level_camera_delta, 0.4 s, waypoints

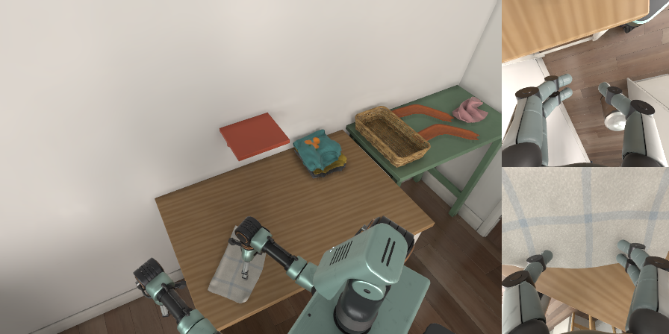R -38 1267 671, 1 100 2, 34 -2 94, 97, tips 0 -59 146, 12 55 147, -12 56 147. L -316 1225 507, 5 100 5, 12 4 -99, 39, tips 0 29 146, 12 -28 147, -12 -28 147. Base. Camera 1297, -2 74 68, 100 3 0

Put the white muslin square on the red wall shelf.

R511506494501500499475t500511500i500482500m500483500 L500500500t500500500i500499500m500500500 B500500500
